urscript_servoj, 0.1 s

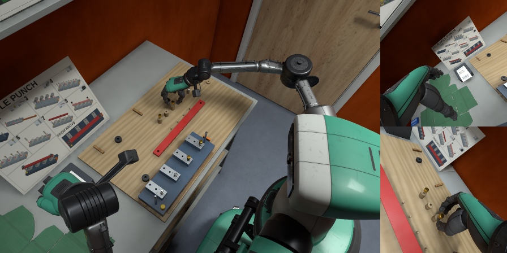R joints 111 52 -109 87 94 -43 5, 634 -221 905, 2 0 -100, 87 49 2, 25, tips 15 27 124, 24 66 125, 6 66 125, -10 40 66, -21 39 60. L joints 104 60 -41 96 75 -111 26, 491 338 1221, 0 0 -100, -100 0 0, 96, tips 15 12 123, 21 -106 124, 4 -106 125, -13 -107 122, -28 -104 102. Torso joints 206. Base. Camera 228 393 1813, 25 -50 -83, -83 -55 8
servoj([1.9303, 0.9152, -1.8963, 1.5121, 1.6380, -0.7424, 0.0859]) # right
rq_move(189) # right
set_thumb([0.015, 0.027, 0.124]) # right
set_index([0.024, 0.066, 0.125]) # right
set_middle([0.006, 0.066, 0.125]) # right
set_ring([-0.010, 0.040, 0.066]) # right
set_little([-0.021, 0.039, 0.060]) # right
servoj([1.8111, 1.0481, -0.7118, 1.6723, 1.3155, -1.9288, 0.4562]) # left
rq_move(0) # left
set_thumb([0.015, 0.012, 0.123]) # left
set_index([0.021, -0.106, 0.124]) # left
set_middle([0.004, -0.106, 0.125]) # left
set_ring([-0.013, -0.107, 0.122]) # left
set_little([-0.028, -0.104, 0.102]) # left
set_torso([0.206])
set_base([0.000, 0.000, 0.0000])

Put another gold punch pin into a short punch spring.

servoj([1.9293, 0.9147, -1.8964, 1.5116, 1.6384, -0.7427, 0.0855]) # right
rq_move(193) # right
set_thumb([0.015, 0.028, 0.124]) # right
set_index([0.024, 0.065, 0.125]) # right
set_middle([0.006, 0.065, 0.125]) # right
set_base([0.000, 0.000, 0.0001])
